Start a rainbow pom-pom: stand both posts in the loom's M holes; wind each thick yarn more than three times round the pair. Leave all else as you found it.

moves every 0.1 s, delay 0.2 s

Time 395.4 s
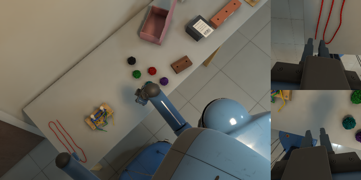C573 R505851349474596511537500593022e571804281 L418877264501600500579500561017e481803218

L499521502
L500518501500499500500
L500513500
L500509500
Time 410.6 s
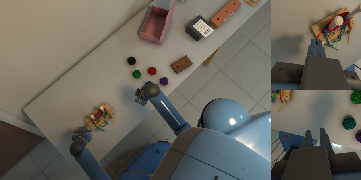C573 R505851349474596511537500593022e571804281 L435866308497584555600499507002e487804215

L530515532496498499500
L519528524497498499500
L510528511
L504520502
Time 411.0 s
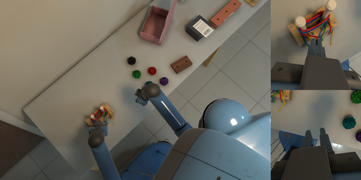C573 R506851349474596511537500593022e571804281 L453868318495587550600500510002e487804216

hold
L501500499
hold
hold
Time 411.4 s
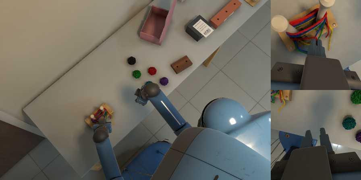C573 R505851349474596511537500593022e571804281 L456877321495587549599500510002e486803220

R500500500500500500528 L499500500500500500540
L500500500500500500540
L500500500500500500540
L500500500500500500540
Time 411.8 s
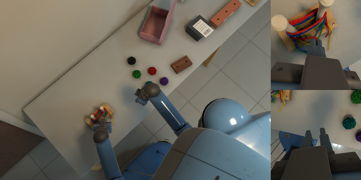C573 R505851349474596511537500593022e571804281 L456877321495587549599500510002e486803220

L500500500500500500536
hold
hold
hold
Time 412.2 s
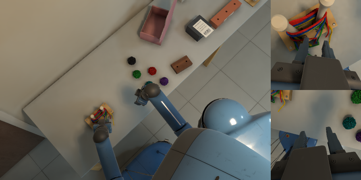C573 R505851348474596511537499593050e571804281 L456877321495587549599500511042e486803220

hold
hold
L500498499
L501494497
L502489494
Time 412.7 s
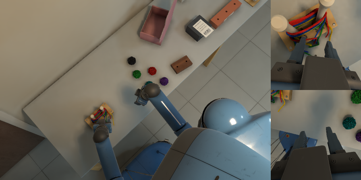C573 R505851349474596511537500593050e571804281 L456877321495587549599500510049e486803220

L504480491
L504472486
L500468478499499499500
L493470471498498499500
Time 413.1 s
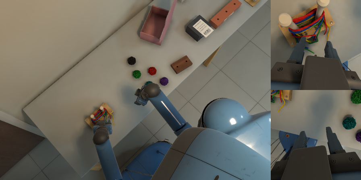C573 R505851349474596511537500593050e571804281 L457870318495587549599500511049e487804216

L482479466496496499500
L473488462494494499500
L469491462494494499500
L468492462494494499500
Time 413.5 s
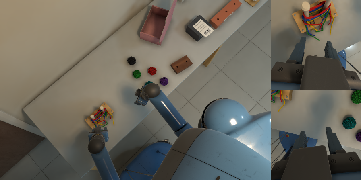C573 R506851348474596511537500593050e571804281 L452859304494589545599499515049e491804207

L468493461494494499500
L469493460494494499500
L469492461494493499500
L470492463494494499500
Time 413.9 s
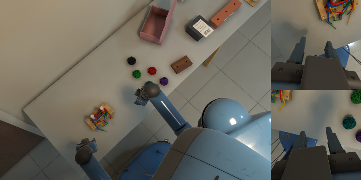C573 R505851349474596511537500593050e571804281 L438855287492593537597499524049e494804205

L474494468494495499500
L479495474495496499500
L485497482497497499500
L491498490498498500500
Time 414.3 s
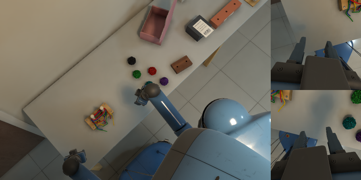C573 R505851348474596511537500593050e571804281 L426852272491595528595499532049e495804207

hold
hold
L500500499
hold
L500500500
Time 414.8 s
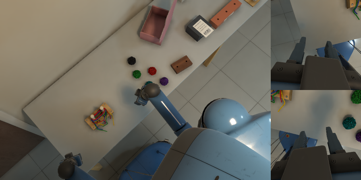C573 R505851349474596511537500593050e571804281 L423851268491596526594500534049e494804208

hold
hold
hold
hold
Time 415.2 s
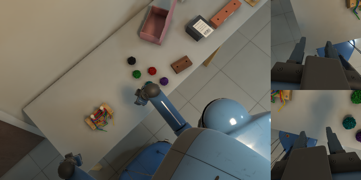C573 R505851349474596511537500593050e571804281 L423851268491596526594500534049e494804208

hold
hold
hold
hold
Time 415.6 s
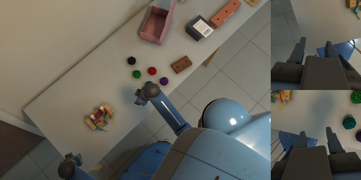C573 R505851349474596511537500593050e571804281 L423851268491596526594500534049e494804208

done
